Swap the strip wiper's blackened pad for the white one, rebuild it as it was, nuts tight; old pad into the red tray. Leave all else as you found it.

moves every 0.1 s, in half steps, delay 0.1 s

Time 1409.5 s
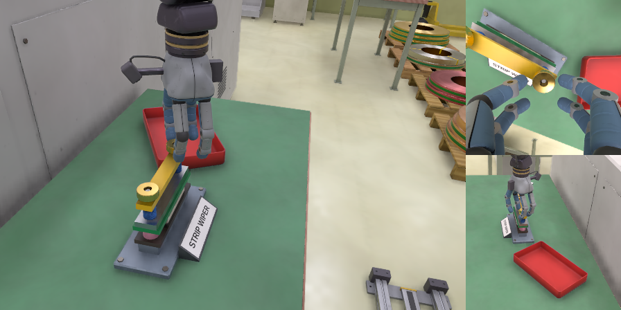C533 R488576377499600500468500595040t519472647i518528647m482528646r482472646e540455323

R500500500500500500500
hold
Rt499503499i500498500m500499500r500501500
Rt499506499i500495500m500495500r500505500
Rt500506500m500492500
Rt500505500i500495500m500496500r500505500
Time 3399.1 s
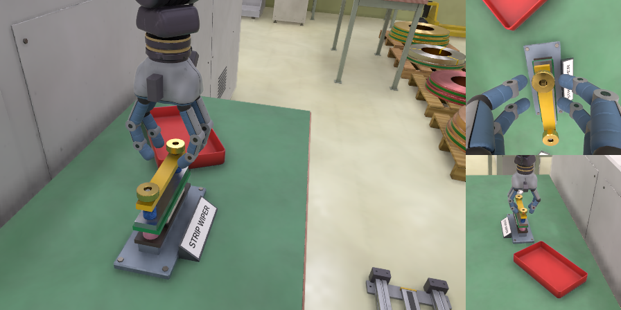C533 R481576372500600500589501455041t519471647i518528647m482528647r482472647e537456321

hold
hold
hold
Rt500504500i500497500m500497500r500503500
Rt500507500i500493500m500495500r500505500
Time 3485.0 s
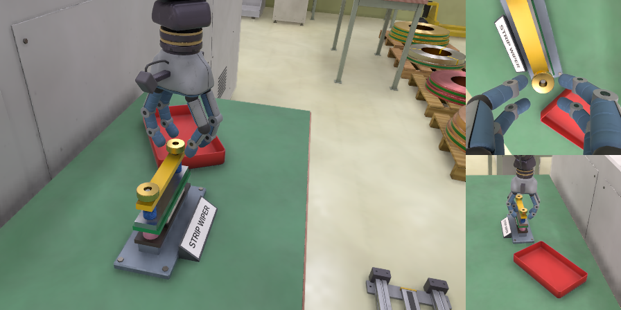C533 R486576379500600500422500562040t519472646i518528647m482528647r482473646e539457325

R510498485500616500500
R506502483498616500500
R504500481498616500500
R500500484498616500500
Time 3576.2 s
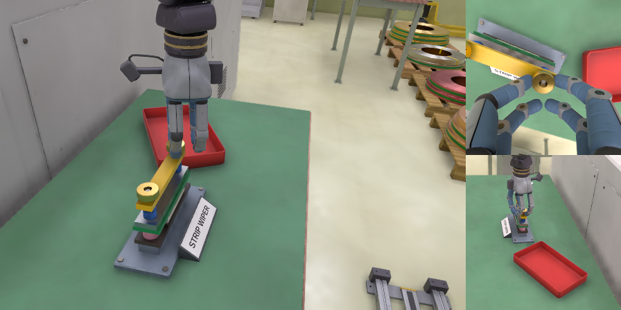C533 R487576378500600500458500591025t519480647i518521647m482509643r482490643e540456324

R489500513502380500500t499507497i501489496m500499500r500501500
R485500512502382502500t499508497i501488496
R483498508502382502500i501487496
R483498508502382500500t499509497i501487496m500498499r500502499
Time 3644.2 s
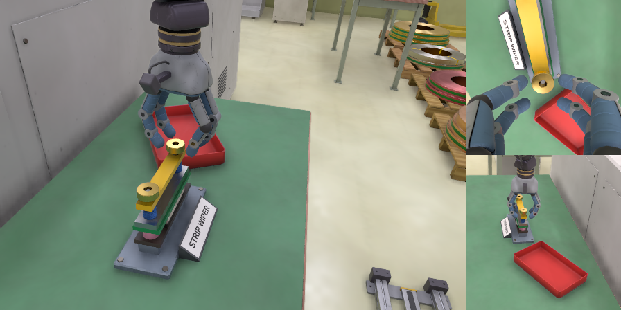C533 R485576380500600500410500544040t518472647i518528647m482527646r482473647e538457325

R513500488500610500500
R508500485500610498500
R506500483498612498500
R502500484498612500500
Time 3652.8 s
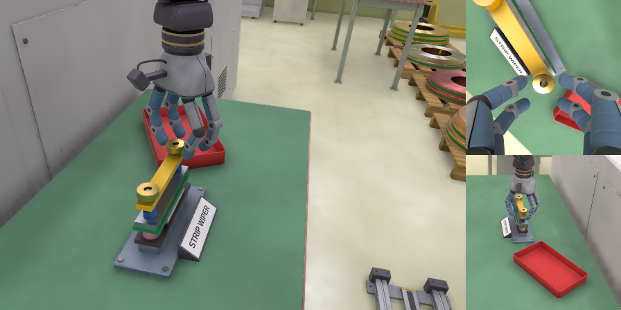C533 R487576379500600500438500578041t519472646i518528647m482527647r482472646e540456324

R503500492500548500500
R502500498500514500500
hold
hold
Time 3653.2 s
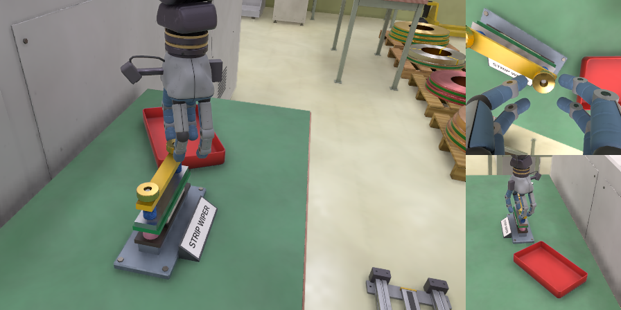C533 R488576377500600500465499594041t519472646i518528647m482527647r482472646e540456323

Rt500503500i500496500m500496500r500503500
Rt500506500i500493500m500495500r500506500
Rt500509500i500495500m500495500r500504500
Rt500504500i500495500m500495500r500504500
Rt500504500i500495500m500495500r500504500
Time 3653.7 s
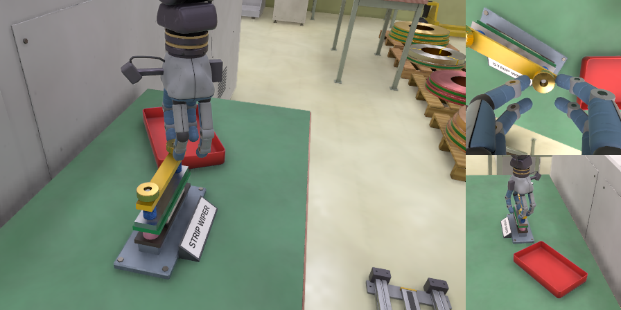C533 R488576377500600500465500594029t519478646i518523647m482523647r482477646e540456323

Rt500499500i500498500r500504500
Rt500501500m500499500r500501500
Rt500505498i500492497m500494497r500506498
Rt500510497i500485495m500488495r500511496
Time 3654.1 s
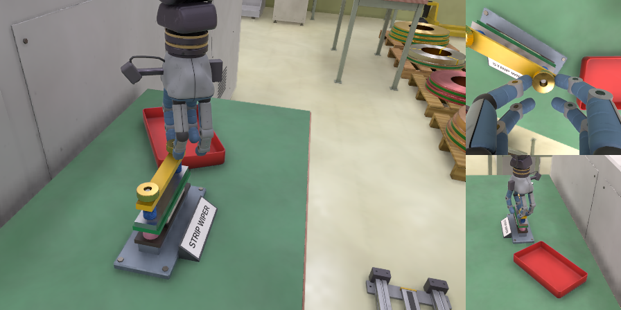C533 R488576377500600500465499594027t519479646i518522647m482518646r482480646e540456323

Rt500512496i500482493m500485494r500514494
R498500500500494500500i500483494r500510496
R498498502500486500500t500512496i500482494r500507498
R498498504500470500500m500497500r500503500
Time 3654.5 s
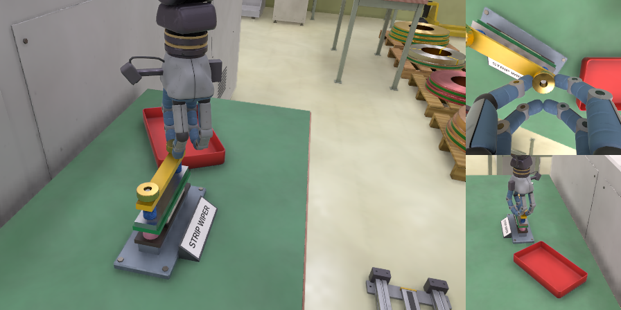C533 R487576377500600500462500593024t519480646i518521646m482506641r482492641e540456324

R497498506500450500500t500508498i500487497m500502502r500498502
R493500509500426500500i500487496r500498501
R489500511500404500500t499509497m500501500r500499500
R487500510500388500500t499508497
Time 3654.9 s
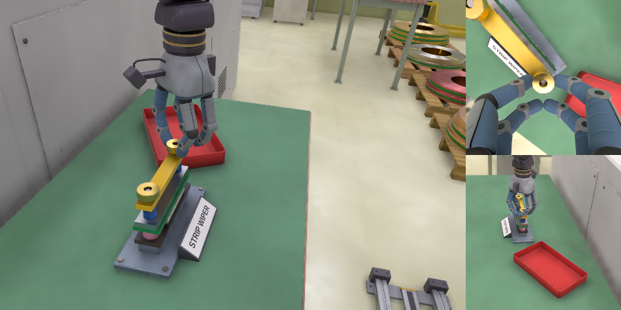C533 R486576379500600500423500564024t519480647i518521647m482507643r482491643e539457325

R485500508502382500500i500488496m500501500r500499500
R483498506502382502500t499507498i500490497m500502501r500497501
R482500500500384500500r500498501
R482500500502384500500t499508497i500489496m500501500
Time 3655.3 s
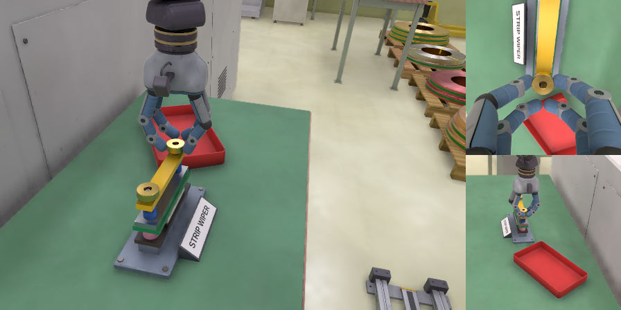C533 R483576380500600500401500487024t519480647i518520646m482508643r482489643e537458326

R481500496502382502500i500490497r500501500
R485498492500382502500
R485500490500382502500m500499500
R490500485502382500500t500510497i501489497
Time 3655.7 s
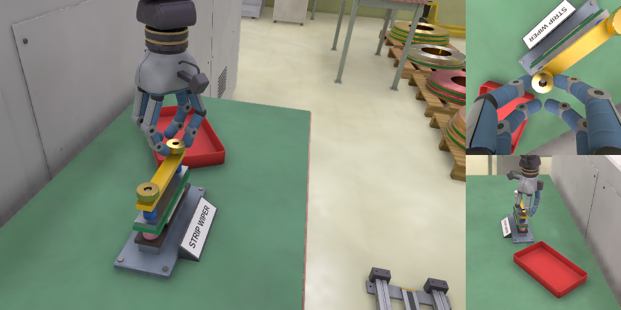C533 R480576378500600499441500419024t519480646i518520647m482509643r482490643e535458325

R492498483502382502500t500511496i501486495m500497499r500503499
R498500480502384500500t500510497i501488496m500499500r500501500
R500500482500384500500t499508498i501490497m500501501r500499501
R498500484500394500500t499509497r500498500
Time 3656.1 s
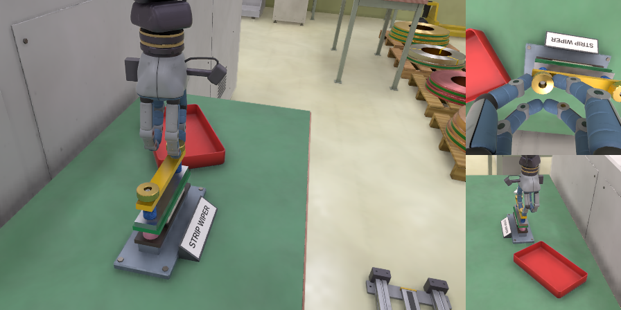C533 R479576375500600500519500402024t519479647i518520646m482507643r482491643e536457323

R503500488500416500500t499507498i501493498m500503501r500497501
R503500492500444502500i501492498
R504500496500474500500i501492498r500497501
Rt499505498i501495498m500504501r500495501
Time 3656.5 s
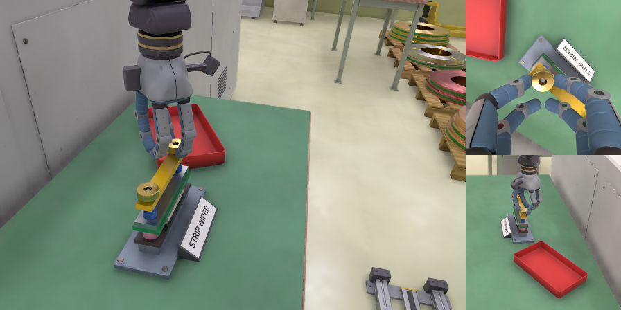C533 R480576373500600500558500418025t519479647i518520647m482510644r482488644e536457322

R500500500500500500500i501496499m500504501
Ri501496499
Rt500506498i501494498m500501500r500500501
R500500500500504500500t500503499i501497499m500499500r500501500
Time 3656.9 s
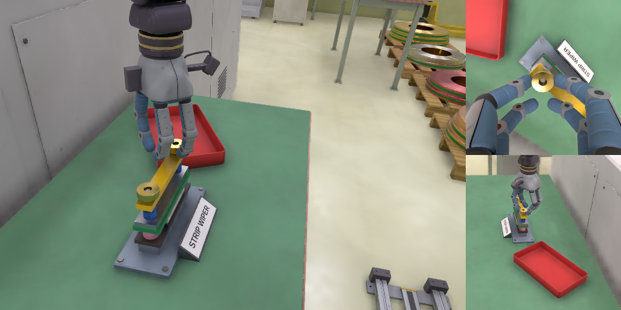C533 R480576373500600500558500418025t518479647i518520647m482513645r482484645e536457322

R500500500500508500500t500499500i500499500
R498500502500520500500i500501500m500499500r500500499
R496500504500534500500t500499500i500501500m500501500r500499500
R497500508500560500500i500502500m500502500r500498500
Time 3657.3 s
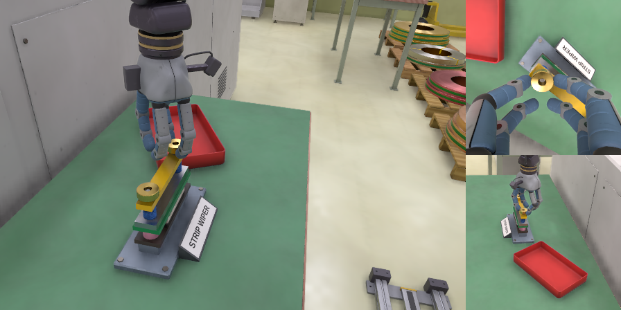C533 R479576374500600500546500411028t518477647i518522647m482512645r482485644e536457323

R497500512500588500500t500499500r500497500
R498500516500608500500t500495500i500505500m500506500r500494500
R500500518498614500500t500492500i500506500m500512501r500491501
R504500518498616500500t500495500m500512502r500491502
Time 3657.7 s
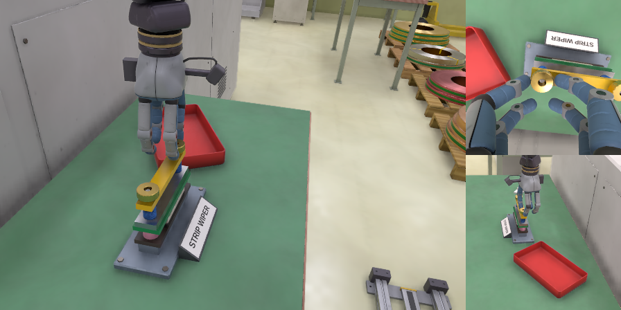C533 R479576377500600500479500402036t518473647i518525647m482518645r482480645e535458324

R508500515498616500500t500499500m500509502r500493502
R512500513498616498500m500505501
R514500513498616498500
R515502508500616500500r500498500
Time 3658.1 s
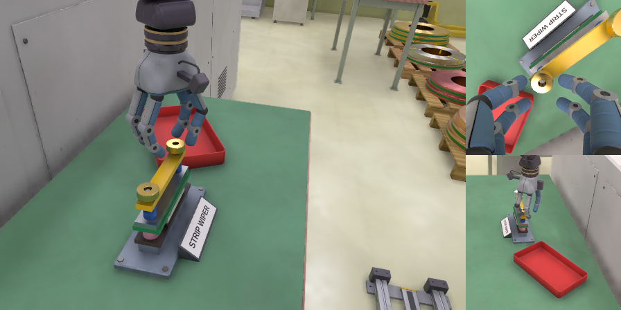C533 R481576380500600500415500448041t518472647i518528647m482527646r482473647e536458326

R517500506500616500500m500501500
R518500502500616500500r500499500
R518500498498616500500
R517500494498616500500
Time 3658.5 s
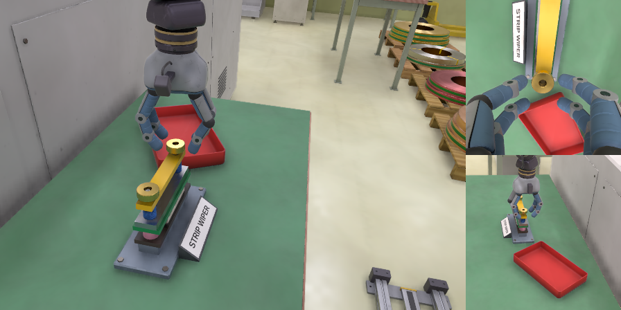C533 R484576380500600500403500526040t518472647i518528647m482528646r482472647e538457325

R515500492498616500500
R513500488500616498500
R511500487500616498500
R506502483498616500500
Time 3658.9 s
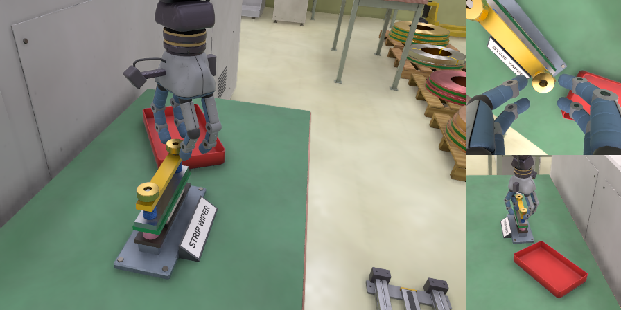C533 R487576378500600500453500588040t518472647i518528647m482528646r482472647e540456324

R504500483498616500500
R500500482500616500500
R498500482500616500500
R494500483498616500500
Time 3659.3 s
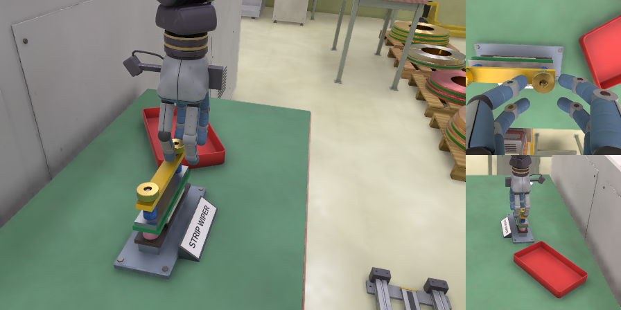C533 R487576374500600500531500595040t518472647i518528647m482528646r482472647e540455322

R490500487498616500500
R486500487498616498500
R485500490500616500500
R483500494500616500500
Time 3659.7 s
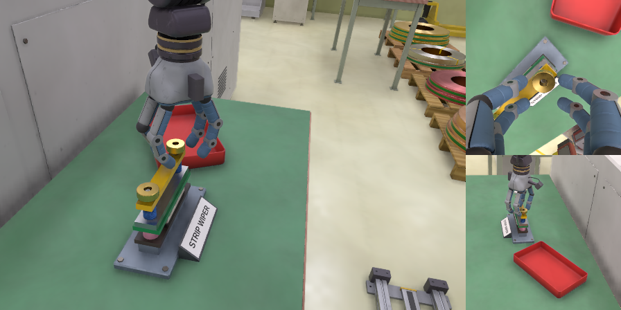C533 R485576372500600500591500542040t518472647i518528647m482528646r482472647e539455321

R484500498498616500500
R482500500498616500500
R482500502498616500500
R486500504500590500500
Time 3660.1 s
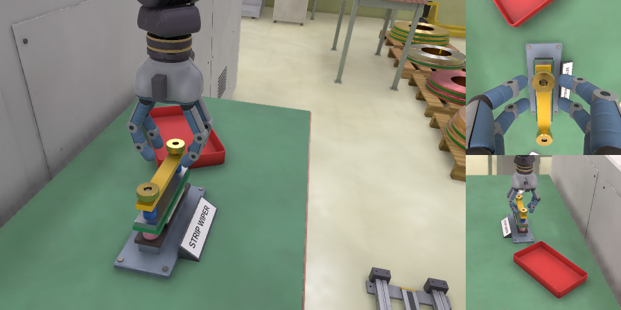C533 R482576372500600500593500463040t518472647i518528647m482528646r482472647e537456321

R494502503500548500500
hold
R500500500
hold
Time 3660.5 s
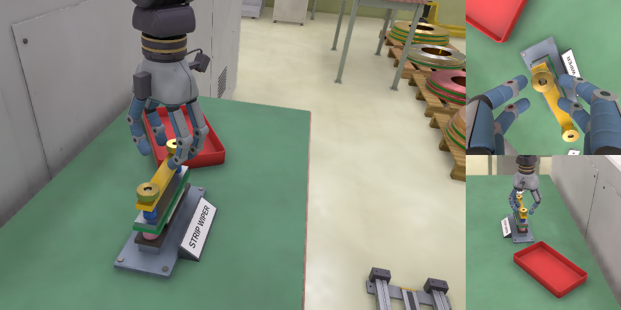C533 R481576372499600500583501445040t518472647i518528647m482528646r482472647e537456321

Rt500504500i500496500m500497500r500504500
Rt500506500i500494500m500495500r500505500
Rr500505500
Rt500506500i500494500m500495500r500505500
Rt500505500i500494500m500495500r500505500
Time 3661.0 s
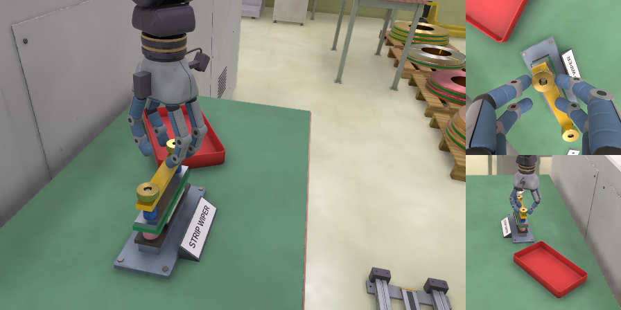C533 R481576372499600500583501445030t518477647i518523647m482524646r482477647e537456321

Rm500495500r500505500
Rt500504499i500495498m500497499r500504499
Rt500508497i500488496m500492497r500509497
Rt500512495i500483493m500487495r500513494
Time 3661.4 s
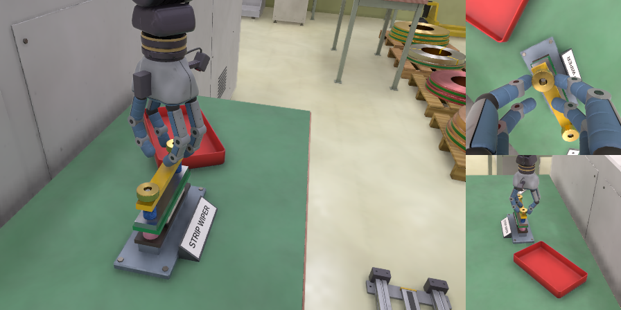C533 R481576372499600500583501445026t518479647i518521647m482519646r482482646e537456321

Rm500489496
R502500500500496500500t500513496i500481494m500491497r500509497
R502500500500486500500i500482494r500504500
R506500497500470500500t500512496i500483494m500498500r500502500
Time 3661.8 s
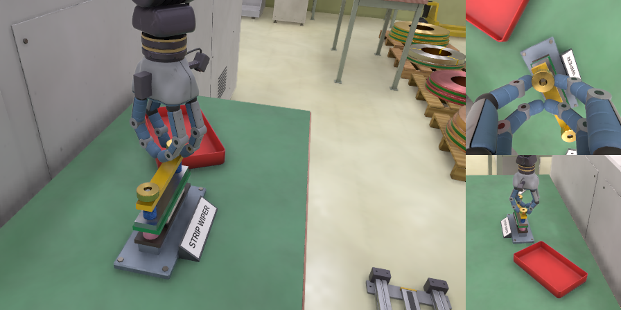C533 R481576372499600500586501448024t518480647i518520647m482507642r482494642e537456321

R508500497500450500500t500511496i500485495m500501501r500499501
R512500497500426500500t500508497i500489496m500504501r500496501
R516500498502402500500t499506498i500491497m500506502r500494502
R516500500502388500500t499505498i500493498m500507502r500493502
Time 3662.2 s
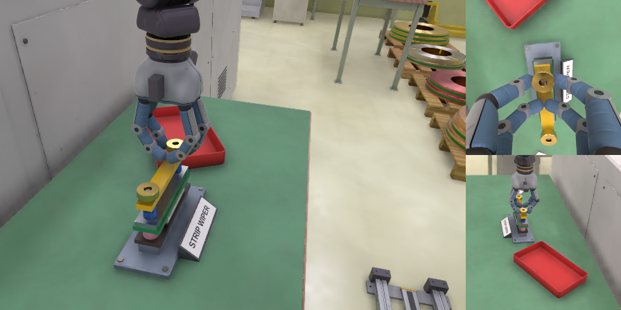C533 R483576371500600500599500484025t519480647i518521647m482509643r482492643e538456321

R516500502502382500500t499506498r500495502
R515500508500380500500t500508498i500489497m500499500r500501500
R515498510500380500500t500511497i500484495m500493498r500506498
R512500515502382500500t500512496i500481494m500491497r500508497
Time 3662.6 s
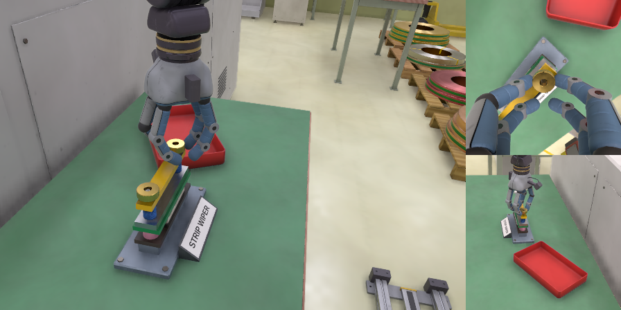C533 R486576373500600500572500569024t519481647i518521647m482512644r482489644e540455321

R510500515502382500500t499510496i500484495m500495498r500505498
R506500515500380500500t499508497i500487496m500501500r500499500
R502500518500380500500t499506498i501491497m500505502r500495502
R498500518500382500500t499505499i501492498m500507503r500493503
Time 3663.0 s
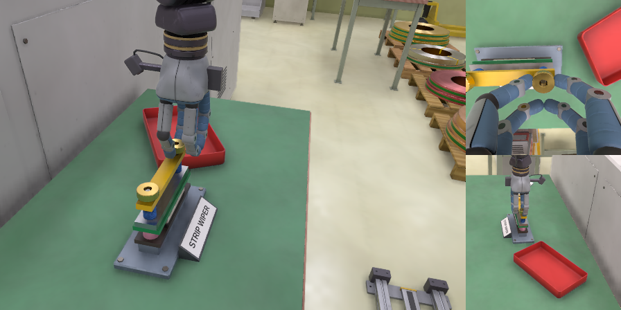C533 R487576376500600500498500600024t519480647i518520647m482509643r482491643e540455323

R498500516502382500500i501494498m500507502r500493502
R492500515502380502500t499504498i501494498
R489500513502380500500i501495499m500503501r500497501
R487500512500382500500i501494498m500501500
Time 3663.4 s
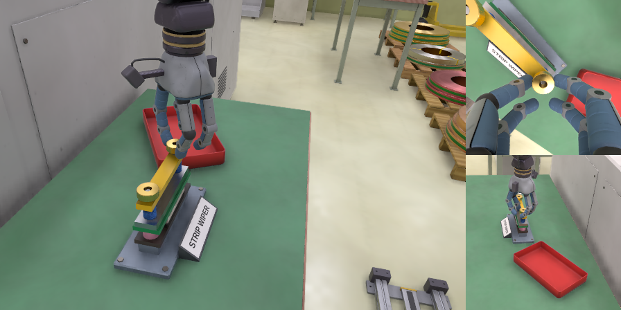C533 R486576379500600500425500566026t519480647i518521647m482516645r482485645e539456325

R485500508500382500500t500508498i501489497m500496499r500504499
R483498506502382500500t500511497i501484495m500491497r500509497
R482500500502380500500t500514495i501481493m500488495r500512495
R482500498502380500500t499513495i501482493m500491496
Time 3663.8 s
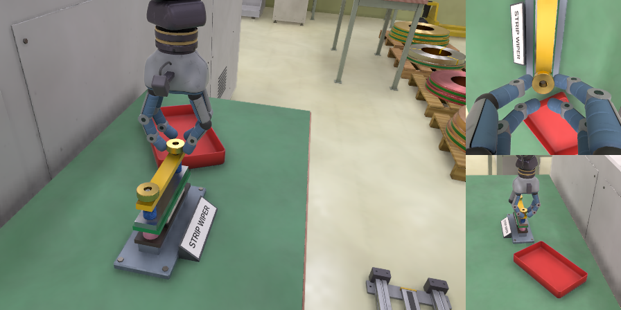C533 R483576380500600500401500490024t520480647i518520647m482509643r482491643e537458325

R481500496500382502500t499511496i501486495m500499499r500502499
R485500490500382500500t499509497i501489496m500504502r500496502
R485498490502380502500t499507498i501492498m500505503r500495503
R486500487502380500500i502491498m500505502r500495502
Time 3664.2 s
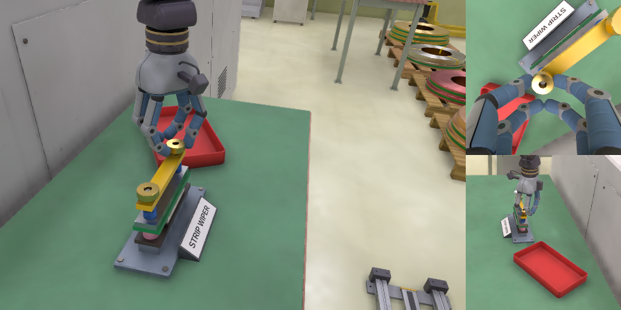C533 R480576379500600500432500427024t520480647i518520647m482509643r482492643e536458325

R490498485500382502500t499507498i502493498m500504501r500496501
R494500483500382500500t499507498i502492498
R502500480500382500500t499506498i502494498m500503501r500497501
R500500482502392500500t499507498i502491497m500500501r500499500
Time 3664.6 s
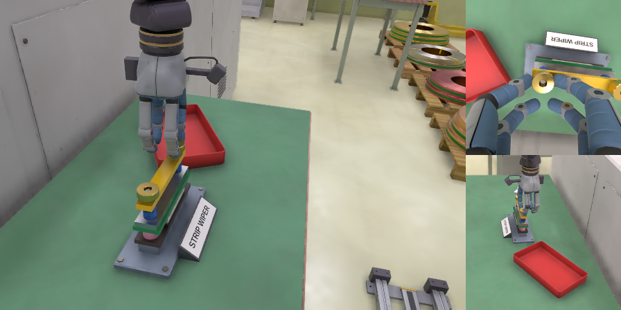C533 R479576375500600500518500402025t519479647i518520647m482514644r482487644e535458323

R505500487500414502500t499508498i502490497m500498500r500502500
R503500492500444502500t499510497i502488496m500495498r500504498
Ri502488496
Rt499508497i502490496m500499499r500501499
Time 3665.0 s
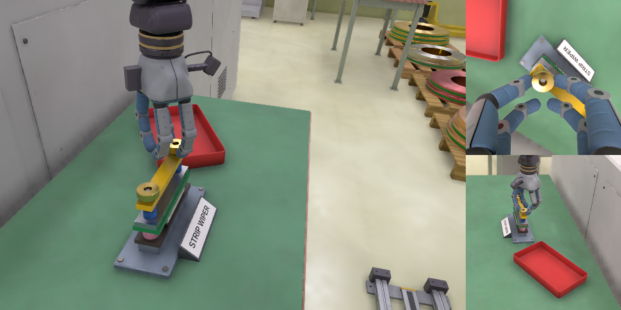C533 R480576373500600500558500418024t519480647i518520647m482511644r482489643e536457322

R500500498500500500500t499507498i502492498m500502501r500498501
Ri502492498m500504502
R500500500500502500500t500504499i501496499m500501500r500499500
R500500500500508500500t500501500i500499500m500498499r500501499
R498500502500520500500t501500500i500501500m500498499
R496500504500534500500t500499500r500500499
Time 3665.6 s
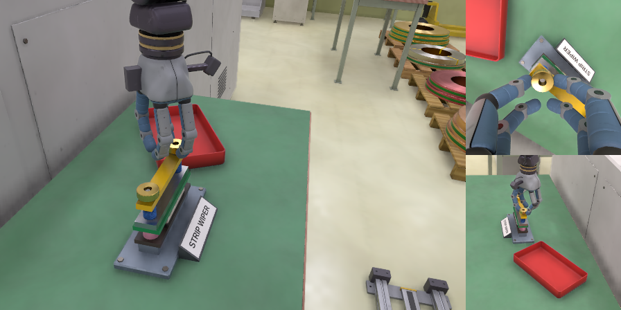C533 R479576373500600500552501415027t519478648i518521647m482511644r482489643e536457322

R497500508498558498500i500501500m500501500r500499500
R497500512498586498500t500499500i500501500m500502500r500498501
R498502516500606500500t500496499i500505499m500506500r500494501
R500500518500612500500t500492499i500508500m500513502r500488503
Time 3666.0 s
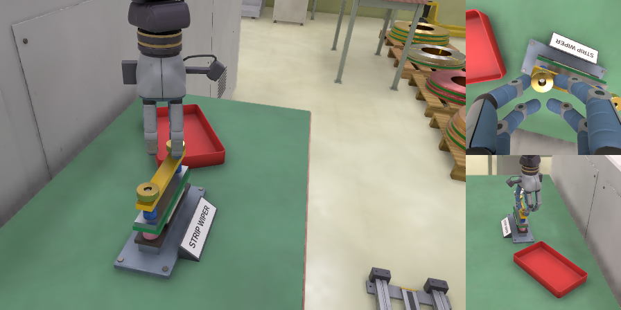C533 R479576376500600500501500400030t519476648i518523647m482513644r482487644e535458324

R504500518498614500500t500494499i500506500m500513503r500487503
R508500515498614500500t500498499i500503500m500511502r500489502
R512500513500612500500t500501500m500506501
R513500511500612500500r500496500
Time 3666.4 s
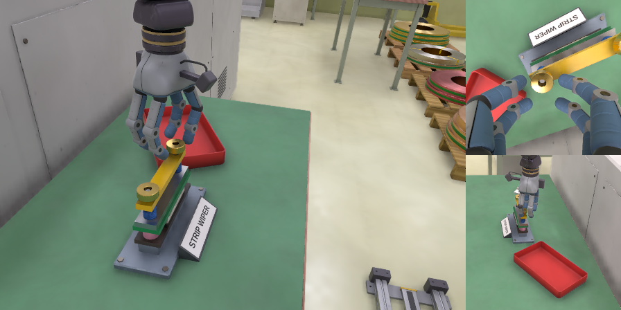C533 R480576379500600500429500429041t519471646i518528647m482526646r482474646e536458325

R515500508498614500500m500502500
R515502506498614500500
R516500502498612498500
R518500500500612498500
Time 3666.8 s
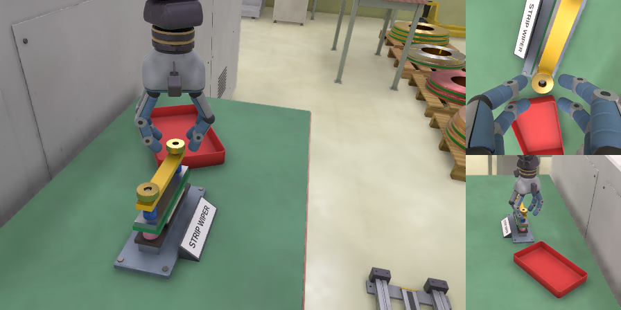C533 R483576380500600500400500501040t519472647i518528647m482528646r482472646e537458326

R518500496500612500500
R515500492500614500500
R513500488498614500500
R511500489498612500500
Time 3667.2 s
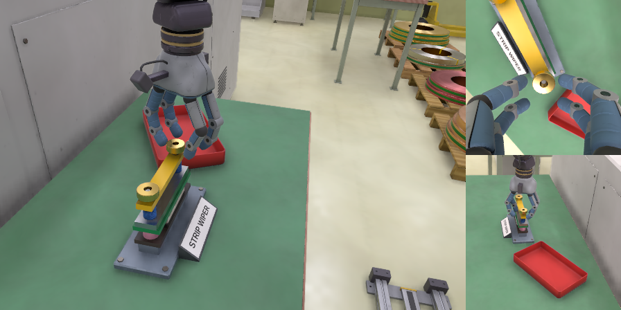C533 R486576379500600500431500572040t519472647i518528647m482528646r482472646e539456324

R509500489500588500500
R503500494500548500500
R500500498
hold
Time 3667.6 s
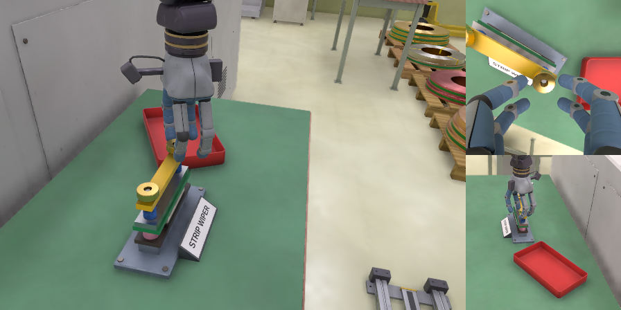C533 R487576377500600500465500594040t519472647i518528647m482528646r482472646e540456323

hold
Rt500504500i500496500m500497500r500503500
Rt500505500i500495500m500494500r500506500
Rt500505500i500495500m500491500r500509500
Rt500505500i500495500m500496500r500504500
